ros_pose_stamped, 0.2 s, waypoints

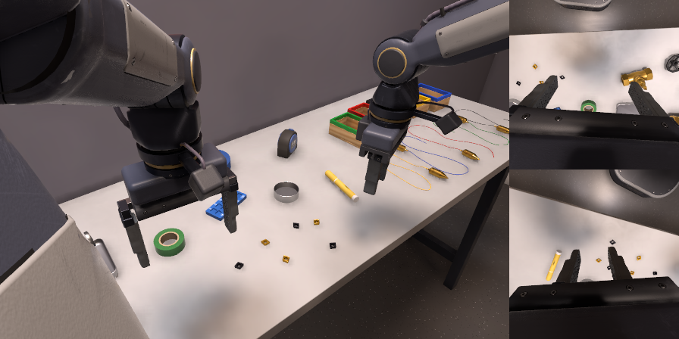R 457 -241 153, 1 2 -100, -46 89 1, 42. L 437 117 204, 0 0 -100, 0 100 0, 110. Camera 100 189 540, 73 -38 -57, -47 -88 -3
right_pose: {position: {x: 0.4569, y: -0.2406, z: 0.1533}, orientation: {x: -0.237, y: 0.972, z: 0.007, w: 0.007}}
right_gripper: {position: 0.0416}
left_pose: {position: {x: 0.4374, y: 0.1166, z: 0.2040}, orientation: {x: 0.000, y: -1.000, z: 0.000, w: 0.001}}
left_gripper: {position: 0.1100}

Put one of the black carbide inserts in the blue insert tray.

right_pose: {position: {x: 0.4672, y: -0.2013, z: 0.1034}, orientation: {x: -0.390, y: 0.921, z: 0.018, w: 0.015}}
right_gripper: {position: 0.0230}
left_pose: {position: {x: 0.4375, y: 0.1381, z: 0.2043}, orientation: {x: 0.000, y: -1.000, z: 0.000, w: 0.000}}
